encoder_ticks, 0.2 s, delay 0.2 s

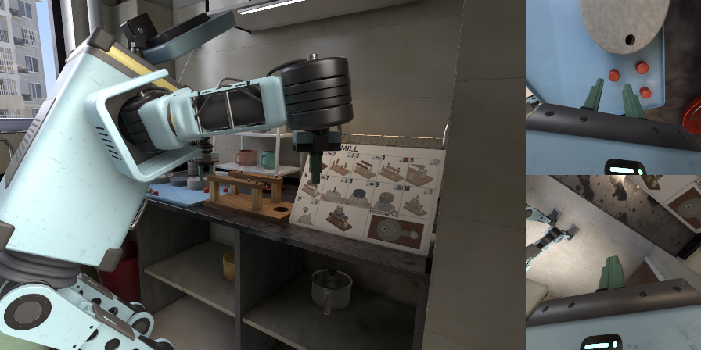R joints 142 71 -105 118 -81 92 -11, 433 -354 201, 1 -1 -100, 85 -52 1, 0. L joints 113 61 -92 97 86 -83 -69, 518 375 71, -1 0 -100, 97 -26 -1, 35. Torso joints 373. Base. Camera -155 -873 363, 62 76 -19, 78 -63 1
3668,2853,856,3396,1127,3099,1918,0,3329,2745,1003,3149,3029,1106,1262,35,373,0,0,2048

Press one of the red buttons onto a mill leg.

3669,2853,857,3396,1128,3100,1918,0,3311,2733,963,3127,3016,1162,1257,35,372,0,0,2048
